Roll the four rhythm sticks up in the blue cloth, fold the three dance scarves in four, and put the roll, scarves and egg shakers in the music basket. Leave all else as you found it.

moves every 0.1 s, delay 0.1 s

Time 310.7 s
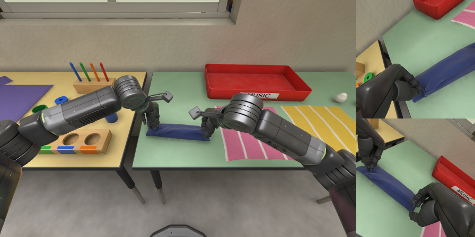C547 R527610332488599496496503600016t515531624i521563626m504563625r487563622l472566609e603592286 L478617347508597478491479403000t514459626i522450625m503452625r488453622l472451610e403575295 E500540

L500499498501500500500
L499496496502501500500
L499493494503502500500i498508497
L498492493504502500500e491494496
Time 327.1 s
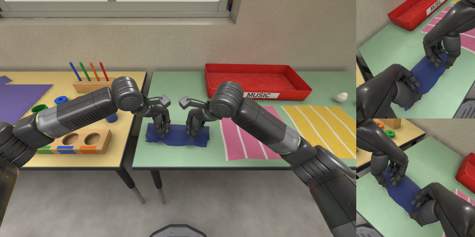C547 R513614333481594472478523595011t515533625i521560625m504560626r487560622l472562609e593594290 L488614335514594470460477411010t515466624i521441625m504441625r488440622l472438610e401575293 E500540

R502497500501501500500t500499500i500502500m500502500r500502500l500502500 L499497500501499501500t500502500i500497500m500498500r500498499l500498500
R504494501502502499500t500498500l500503500 L496493501502497501500t500503500m500497500r500497499l500497500
R506490503504502498500t500496500i500504500m500505500r500504500l500505500 L494490502504496501500t500505500i500495500m500495500r500495500l500495500
R508489504504502498500t500498500i500502500m500502500r500502500l500502500 L492489503505495502500t500503500i500498500m500497500r500498500l500498500
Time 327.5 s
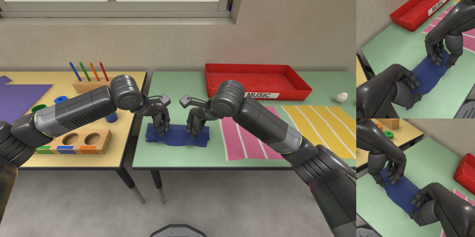C547 R514612333481595474480522596014t515532625i521561625m504561626r487562622l472564609e593594290 L487612336514595472463478410014t515468624i521439625m504439625r488438621l472436610e401574293 E500540

R509488506505503498500t500494500i500506500m500506500r500506500l500506500 L491488505505494502500t500506500i500494500m500494500r500494500l500495500
R511489508505503497500t500498500i500502500m500501500r500502500l500501500 L491488507505494502500t500502500i500497500m500497500r500498500l500498500
R511490509505503497500t500493500i500506500m500506500r500506500l500506500 L490490508505494502500t500507500i500492500m500493500r500493500l500493500
R512492511505503497500t500499500i500501500m500501500r500501500l500501500 L489492509506493503500t500502500i500498500m500498500r500498500l500498500
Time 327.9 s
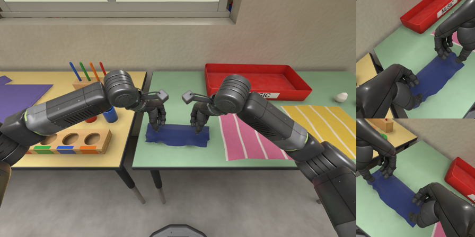C547 R519607337484597482485515598024t515527625i521566625m504566626r487567622l472569609e595590291 L483607339513597481472485405025t515473624i521433625m504433625r488433621l472431610e398571292 E500540

R512493513506503497500t500494500i500506500m500507500r500506500l501506500 L488493511506492503500t500507500i500493500m500493500r500493500l500493500
R513493515506502496500t500499500i500501500m500501500r500501500l501501500e506490501 L488493513506492503500t500502500i500498500m500498500r500498500l500498500
R513494518506502496500t500494500i500506500m500506500r500506500l500506500 L487494515506492503500t500507500i500493500m500493500r500493500l500493500
R513495520506502497500t500499500i500501500m500501500r500501500l500501500 L487495516507493503500t500502501i500499500m500498500r500498500l500498500
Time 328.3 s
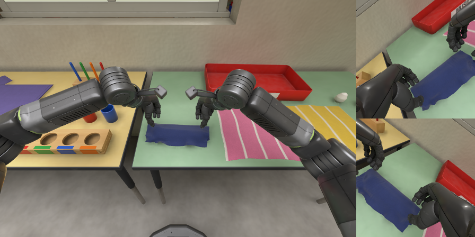C547 R523604343488599490488509599032t515524625i521570625m504570626r487571622l473573609e597588292 L478604344511599489482491402035t515478624i521428626m504428626r488427621l472426610e398570292 E500540

R512497519506502497500t500494500i500506500m500506500r500506500l500506500 L488497516506493503500t500507501i500494500m500493500r500493500l500493500
R512497519506502497500t500499500i500501500m500501500r501501500l500501500 L489497516506494503500t500502500i500499500m500499500r500499500l500498499
R510498516505502498500t500493500i500506500m500506500r501506500l500506500 L491498513504495502500t500507500i500493500m500494500r500494500l500493499
R508499513504502498500t501491500i500508500m500508500r500508500l500507500 L493499510503496502500t500506500i500494500m500494500r500494500l500494500
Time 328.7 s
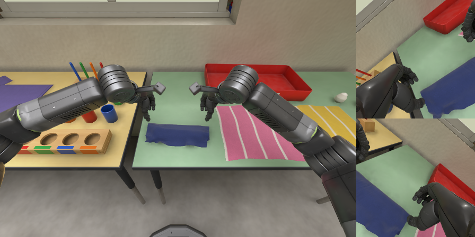C547 R528603351492600498491502600040t514520625i521574626m504575626r487575622l472577610e598586292 L473603351508600498491499400045t515483625i521423626m504423626r488422622l472420609e397569292 E500540

R504499507502501499500i500508500 L496500505502497501500
R502500502l500505499 Lr500497500
hold
hold
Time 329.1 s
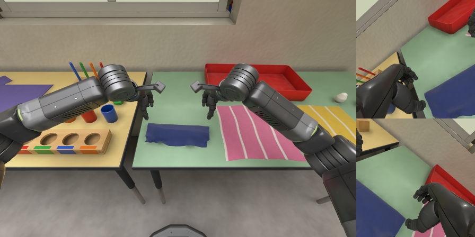C547 R530603354493600500492499600056t515511625i521582626m504582626r487583622l472584609e598585292 L472602354507600500494501400056t515489625i521418626m504417626r488417622l472414610e398569292 E500540

hold
B500497500
B500490500
B500479500
B500468500
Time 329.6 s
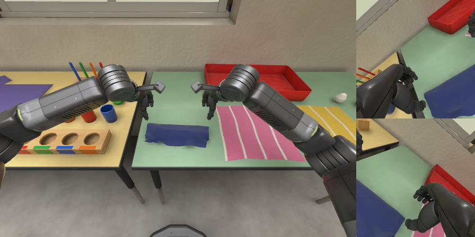C547 R530603354493600500492499600057t515511625i521582626m504583626r487583622l472585609e599585292 L472603354507600500494501400057t515489625i521418626m504417626r488417622l472414610e398569292 E500540

B500458500
B501450500
B501444500
B500439501
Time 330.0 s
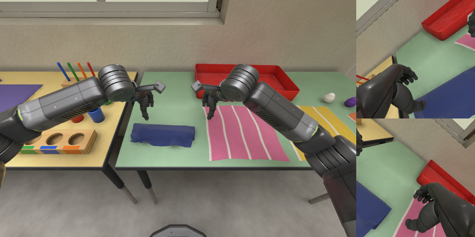C547 R530603354493600500492499600057t515511625i521582626m504583626r487583622l472585609e602585292 L472603354507600500494501400057t515489625i521418626m504417626r488417622l472414610e401569293 E500540

B500437501
B501435500
B501435500
B500438500
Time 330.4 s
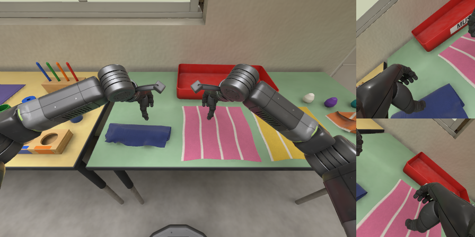C547 R530603354493600500492499600057t515511625i521582626m504583626r487583622l472585609e599585292 L472602354507600500494501400057t515489625i521418626m504417626r488417622l472414610e398569293 E500540

R499500499 B500443500
B500451500
B500459500
B500468500
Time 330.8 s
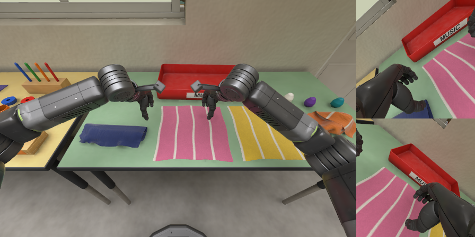C547 R529603354492600500492499600057t515511625i521582626m504583626r487583622l472585609e598585292 L472602354507600500494501400057t515489625i521418626m504417626r488417622l472414610e397569292 E500540

B501479500
B501489500
hold
hold
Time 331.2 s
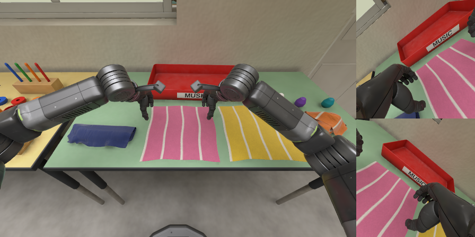C547 R529603354492600500492499600057t515511625i521582626m504583626r487583622l472585609e597585292 L471602354507600500494501400057t515489625i521418626m504417626r488417622l472414610e397569292 E500540

L499500499
hold
hold
hold
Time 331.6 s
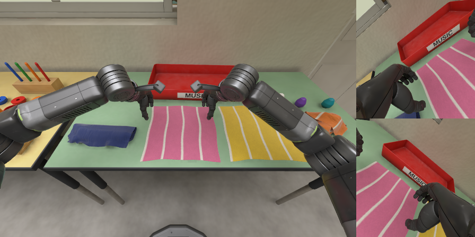C547 R530603354493600500492499600057t515511625i521582626m504583626r487583622l472585609e598585292 L472603354507600500494501400057t515489625i521418626m504417626r488417622l472414610e397569292 E500540

R502508497500501500500 L502508498
R505517495500502499500 L505517496500499500500
R508527492500503499500 L508527495500499501500
R510530492501503499500 L509530495501498501500
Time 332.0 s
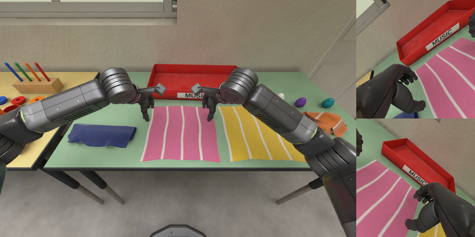C547 R531607353493600500494499600057t515511625i521583626m504583626r487583622l472585609e600588290 L473607353507600500495500400057t515489625i521418626m504417626r488417622l472414610e399572292 E500540

R508530492500503499500 L508530495
R506526495500504499500 L506526496
R503523497 L504523497500499501500
R501520498 L502520498
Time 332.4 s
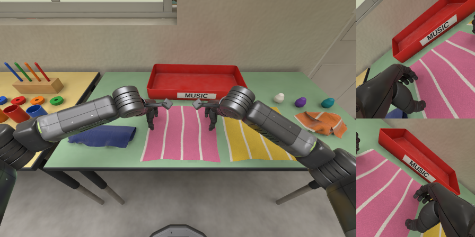C547 R534617351494600501498499600057t515511625i521583626m504583626r487583622l472585609e602592286 L476617352506600501496501400057t515489625i521418626m504417626r488417622l472414610e400576292 E500540

R501518498 L501518499e501505499
R501515499 L501515499
R500510499 L501510499
R500506499 L501507499
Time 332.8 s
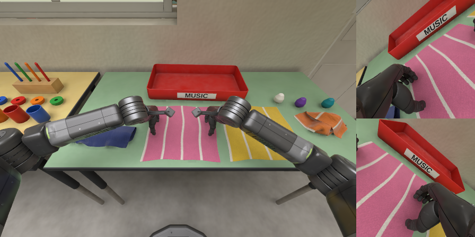C547 R534624351495600501499499600057t515511625i521583626m504583626r487583622l472585609e602595284 L476624352505600501497501400057t515489625i521418626m504417626r488417622l472414610e401579292 E500540

R500503499
hold
hold
hold
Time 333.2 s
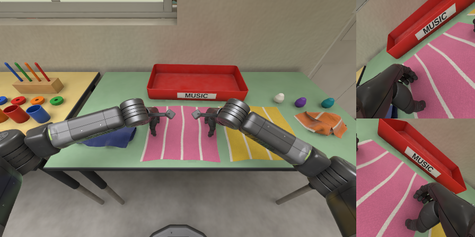C547 R534626351495600501499499600057t515511625i521583626m504583626r487583622l472585609e602596283 L476626352505600501497501400057t515489625i521418626m504417626r488417622l472414610e401580292 E500540

R499501499 L500501499
R499502499 L500502499
R499503499 L500503499
R500503499 L500503499
R500503499 L500504499
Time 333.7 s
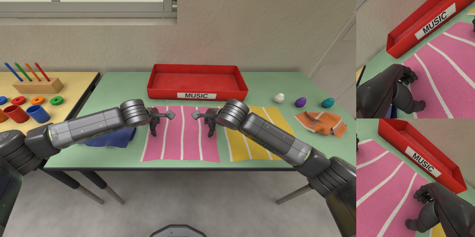C547 R534627351495600501499499600057t515511625i521583626m504583626r487583622l472585609e602596283 L476627352505600501497501400057t515489625i521418626m504417625r488417622l472414610e401580292 E500540

R500504499 L500504499
L500505499
hold
Rm500501500 Lt501501499
Rt499500500
hold
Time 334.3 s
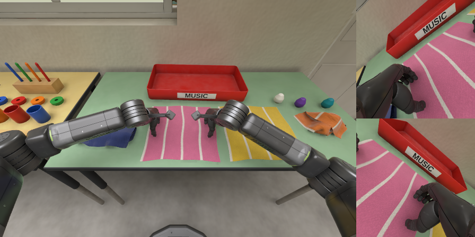C547 R534627351495600501499499600057t515511625i521583626m504583625r487583622l472585609e602597283 L477627352505600501497501400057t514489625i521418626m504417625r488417622l472414610e401581292 E500540

Rr500498500l500498500 Lt501499500r500502500l500501500
Rt500505500i500498500m500499500r500494500l500494500 Lt501494500i500502500m500501500r500506500l500507500
R500504500t500506500i500497500 Lt501493500i500503500
hold
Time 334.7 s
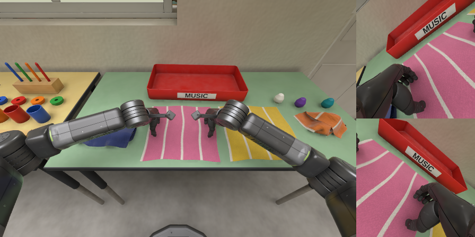C547 R534627351495600501499499600055t515512625i521581626m504583625r487578622l472581609e602597283 L477627352505600501497502400054t515487624i521419626m504417625r488421622l472420610e401581292 E500540

Rt500506499i500497499m500498500r500498500l500498500 L500505499500500500500t500494500i500503500m500503500r500503500l500502499
R500505499501500500500t500506499m500497500r500498500l500498500 Lt500495500
Ri500498500r500498500l500497500 Lt500495500i500502499m500503500r500502500l500501500
Rt500504500i500498500m500497500r500497500 Lt501495500i500502499m500503500r500502500l500502500
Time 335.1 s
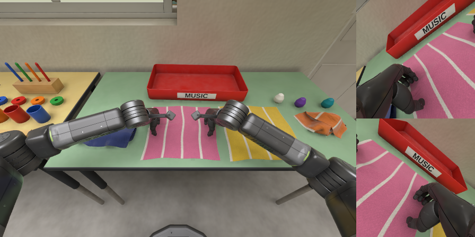C547 R534627351494600502499498600048t515517624i521578625m504581625r487576622l472578609e602597283 L477627352505600501497502400048t515484624i521422626m504420625r488424622l472422609e401581292 E500540

R501504500t500504500m500497500l500498500 Li500502500r500502500
Ri500498500l500498500 L499505500501500500500t501496500i500502500r500502500l500502500
Rt500504500i500498500m500497500r500498500 Lt500496500m500502500r500502500l500502500
Rt500504500i500498500l500498500 Lt500496500i500502500m500502500r500502500
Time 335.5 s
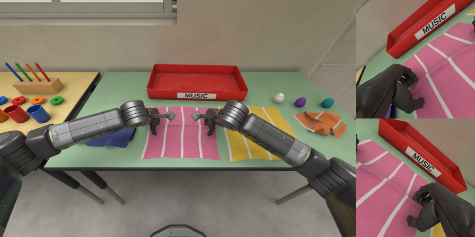C547 R534627351494600502499498600043t515519624i521576625m504578625r487574622l472576609e602597283 L477627352505600502497502400043t515481624i521424625m504422625r488426622l472424609e401581292 E500540

R500505500i500498500m500498500r500498500 Lt500496500m500502500r500502500l500502500
R500505500501501500500t500504500i500498500m500498500r500498500l500498500 L499504499t500496500i500502500m500502500r500502500
Ri500498500l500498500 Li500502500l500502500
Ri500498500m500498500r500498500 L499505500501499500500t500496500i500502500m500502500r500502500
Rt501503500m500498500l500498500 Li500502500l500502500
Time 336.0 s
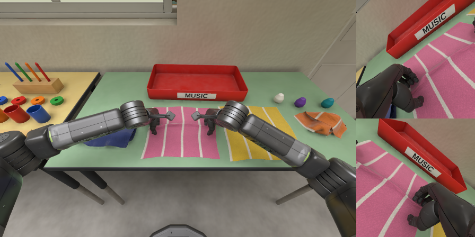C547 R534627351494600502500498600037t515522624i521573625m504575625r487571622l472573609e602597283 L477627352505600502497502400037t515478624i521427625m504425625r488429622l472427609e401581292 E500540

R501505500501500499500t501503500i500498500r500498500 L499505500501500500500m500502500r500502500
Rt501504500m500498500l501498500 Lt500497500i500502500l500502500
Ri500498500r500498500 Lt501497500m500502500r500502500
Rm500498500l500498500 Ll501502500
Rt500503500i500498500r500498500 Lt500497500i500501500
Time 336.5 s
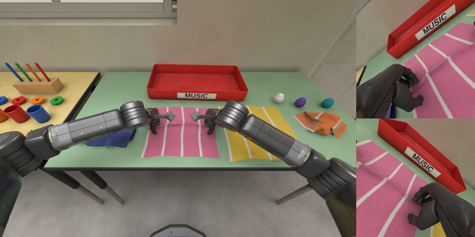C547 R534627351495600503500497600032t516525624i521570625m504572625r487568622l473571609e602597283 L477627352506600503497503400032t515475624i521429625m504427625r488431622l472429609e401581292 E500540

Rl500498500 Li500501500m500501500r500501500
Rt500503500m500499500r500498500 Lt500497500i500502500m500501500r500501500l500501500
Ri500499500m500498500l500498500 Lm500502500r500502500l500501500
Rt500503500i500499500 Ll500502500
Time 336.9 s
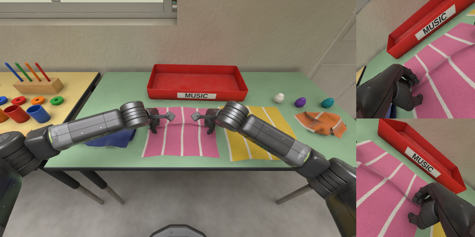C547 R534627351495600503499497600027t516527624i521569625m504570625r487566622l472568609e602597283 L477627352506600503497503400028t515473623i521431625m504429625r488433622l473431609e401581292 E500540

Ri500498500r500499500 Lt500498500i500501500m500502500
Rm500499500r500499500l500499500 Li500501500r500501500
R501504499501500500500t500506499i500496500m500497500r500498500l500498500 L500504500501500500500t501494499i500503499m500502500l500501500
Rt500509498i500495499m500496500 Lt501491498i500505499m500503500r500501500l500501500
R500504499501500500500t500509498i500495499r500498500l500498500 L499504499502500500500t501491498i500505499r500502500l500502500
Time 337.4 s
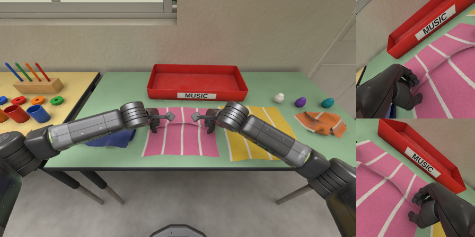C547 R534627351495600504499496600021t516531623i521566625m504568625r487565622l472567609e602597283 L477627352506600503497504400022t515470623i521433624m504431625r488434621l473433609e401581292 E500540

R500503500501500500500t500507498i500495499m500497500r500498500l500497500 Lm500503500
R500503499502500500500m500497500r500497500 L499503498501499500500t500496499i500503500m500503500r500503500l500502500
Rt500503500i500497500 L500503499501499500500l500502500
R500504498501501500500m500498500r500498500l501498500 Lt500498500i500502500m500502500l500502500
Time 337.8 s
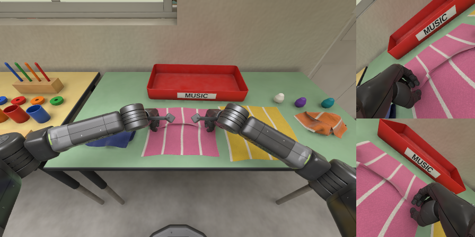C547 R534627351495600506499494600008t516539621i521560624m504564624r487562622l472564609e603597282 L476627352506600506498506400011t516462621i521438624m504435624r488437622l473435609e401582291 E500540

Rt500503500i500498500m500498500r500498500 L500504498501500500500t500498500i500502500m500502500r500502500l500502500
R500504499501500500500t500503499i500497499m500498500r500498500l500497500 Lt500498500i500502500l500502500
Rt500503499m500498500r500498500 Lt500498500i500502500r500502500l500502500
Rm500498500r500498500 L499504499t500498500i500502500m500502501r500502500l500502500
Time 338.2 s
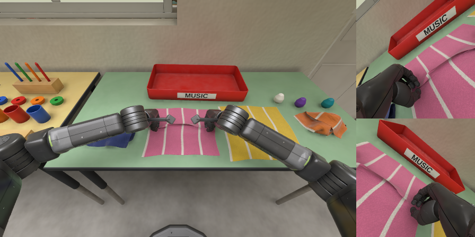C547 R534627351494600507500492600004t516541621i521559624m504562624r487559622l472561609e603598282 L477627352506600508497508400006t516460621i521440624m504437624r488439622l472437609e401582291 E500540

R501503499 Lt500498500
Lt500498500i500502500r500502500l500502500
Lt500497499i500502499m500502500l500502500
Ri499497500l500499500 Li500503499r500502500l500502500
hold
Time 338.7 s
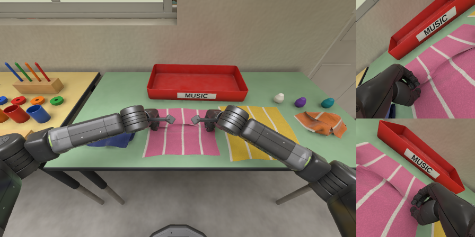C547 R534627351494600508500492600003t516541621i521558624m504560624r487558622l472560609e603598281 L477627352506600508497508400001t516457621i521442624m504440623r488442622l472440609e400582291 E500540

Rt500504499m500498500 Lt500497499m500502500l500501500
Ri500497499r500499500
Rt500505499i500496499l501499500
Rm500498500r500498500 L500503499t500496499i500503499
R501503499t500505499 Lr500501500
Rm500498500l500499500
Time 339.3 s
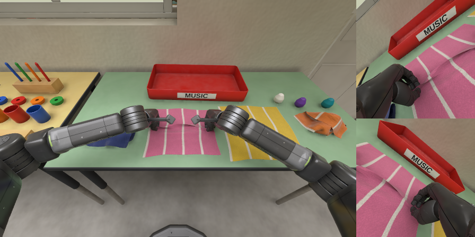C547 R534627351494600508500492600001t516542622i521558624m504559624r487556622l473558609e603598281 L477627352506600507497508400001t516457621i521442624m504441623r488443622l472441609e401582291 E500540

Rt500505498i500495498r500499500
Rt500506498m500497499l500498500 Li500504499l500501500
Rr500499500
hold
Ri500495499
Rm500498500 Lt500496499
hold
Ri500494498 Lm500502501
R501503499m500497499r500499500 L499503499t500495498m500502500r500501500
R501502499t500506498 L499502499
Li499505499m500502500l500501500
Rl500499500
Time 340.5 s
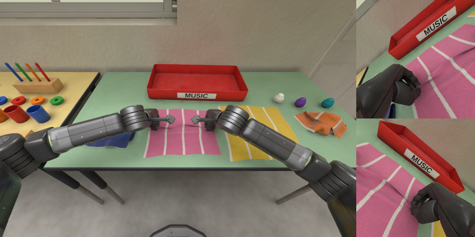C547 R534627351494600508500492600000t517543622i521557624m504557624r488554622l473556609e603598281 L477627352506600507497507400000t517457621i521442624m504441624r488445621l472442609e400582291 E500540

R501501499 L500501499
Lt500494498m500502500r500501500
Li500505498
R501502500 Ll500501500
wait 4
R500501499 L499501499
R500499499 L499500499
R500498500 L500498499
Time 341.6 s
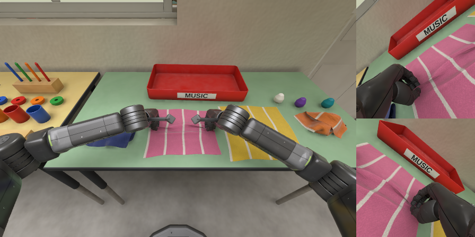C547 R534627350494600507500493600000t517543622i521557624m504557624r488554622l473555609e603598281 L477627351506600507498507400000t516457622i521443625m504443624r488446621l472444609e400582291 E500540

R500496500 L500496500
R500494500 L500494500t500494498m500501500
R500492499 L500492499
R500491499 L500490499i500506498r500501500
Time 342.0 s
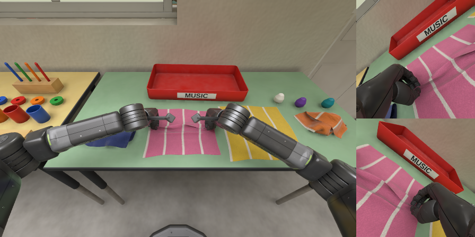C547 R534625351494600507500493600000t517544622i521557624m504556624r488554622l473555609e603597282 L476626351506600507498507400000t516457622i521443625m504444624r488446621l472444609e400581291 E500540

R500489499 L500488499
R500486499 L500486500
R500482499 L500482500
R500481499 L500481499t500494498
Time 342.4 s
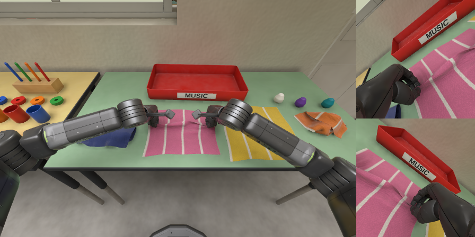C547 R534620350494600507500493600000t517544622i521557624m504556624r488554622l473555609e603595283 L476620351506600507498507400000t516456622i521443625m504444624r488447621l472444609e400579292 E500540

R500484499 L500484499
R500488500 L500489499m500501500l500501500
R500494500 L500494499
hold
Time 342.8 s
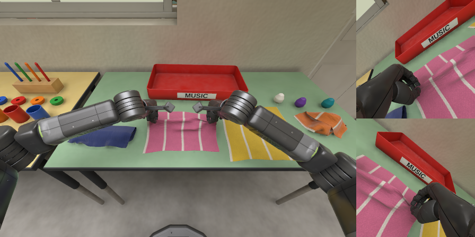C547 R534614351494600507500493600000t517544622i521557624m504556624r488554622l473555609e602593285 L476614351506600507498507400000t516456622i521442625m504444624r488447621l472444609e400577292 E500540

R500500499 L500500499t500494498i500507498
hold
Lr500501500
Lt500493498i499507498m500501500
Ll500501500
hold
Lt500492497i500508497m500502499r500501500
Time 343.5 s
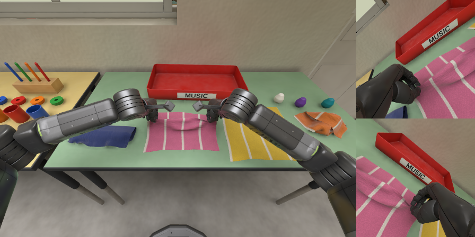C547 R534614351494600507500493600000t517544622i521557624m504556624r488554622l473555609e602593285 L476614351506600507498507400000t516456622i521442625m504445624r488447621l472446609e400576292 E500540

Li500509497l501501500
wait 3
R500494501502500500500 L500494501502500500500
R500487503504500500500 L499487503505500500500
R500479506507500500500 L499479506508500500500e497490501
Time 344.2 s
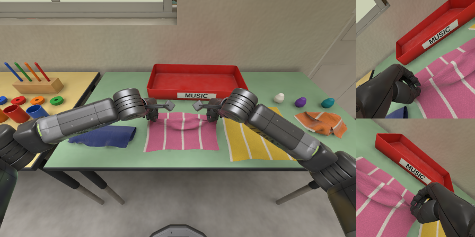C547 R534611351494599510500490600000t517544622i521557624m504556624r488554622l473555609e602592285 L476611352506599510498510401000t516456622i522443625m504446624r488448621l473447609e400576292 E500540

R500476508509500500500 L499475509509500500500
R501474511510500500500 L500473511510500500500
R501475512510500499500e501490505 L500475512510500500500
R500476514509500499500 L500477514509500499500
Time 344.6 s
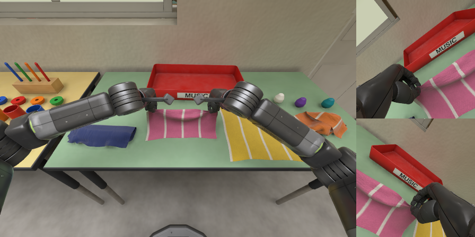C547 R534602355495598521500479598000t517544622i521557624m504556624r488554622l473555609e602590287 L476602356505598521498521402000t516456622i522443625m504446624r488448621l473447609e399573293 E500540

R500478516509500500500 L499477516508500499500
R500479518508500501500 L500478518508500500500
R500480519508500500500 L500480519508500500500
R500480521508500500500 L500481521508500500500
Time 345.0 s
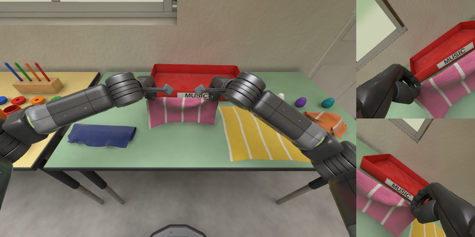C547 R534593363495595532500468595000t517544622i521557624m504556624r488554622l473555609e602587289 L476593364506595532498532405000t516456622i522443625m504446624r488448621l473447609e400570294 E500540

R500483522508500500500 L499483522508500499500e504493504
R500486519507500500500 L500486519507500500500
R500491513505500500500 L500491513505500500500
R499496506 L500496506
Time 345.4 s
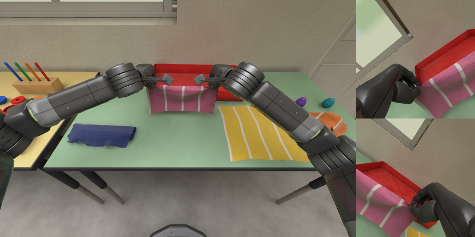C547 R534586372495591541499459591000t517544622i521557624m504556624r488554622l473555609e599585292 L476586373506591541498542409000t516456622i522443625m504446624r488448621l473447609e402567296 E500540

hold
R500500499 L500500499
hold
hold
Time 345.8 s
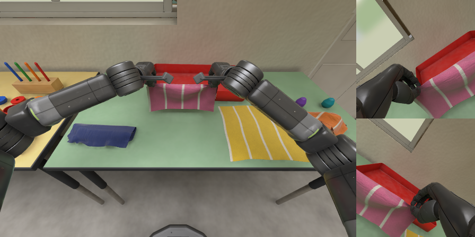C547 R534585373495591542500458591000t517544622i521557624m504556624r488554622l473555609e599585292 L476585374506591542498542409000t516456622i522443625m504446624r488448621l473447609e402567296 E500540

hold
hold
hold
hold
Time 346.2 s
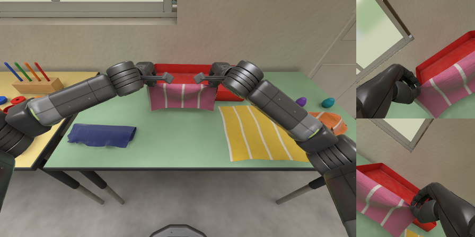C547 R534586373495591542500458591000t517544622i521557624m504556624r488554622l473555609e599585292 L476585374506591542498542409000t516456622i522443625m504446624r488448621l473447609e402567296 E500540

hold
hold
hold
hold
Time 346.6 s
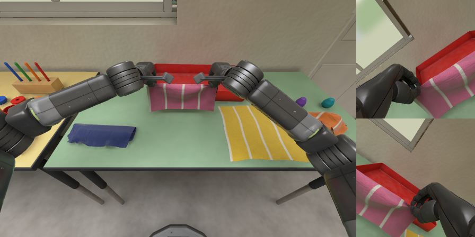C547 R534586373495591542500458591000t517544622i521557624m504556624r488554622l473555609e599585292 L476586374506591542498542409000t516456622i522443625m504446624r488448621l473447609e402568296 E500540

hold
hold
hold
hold
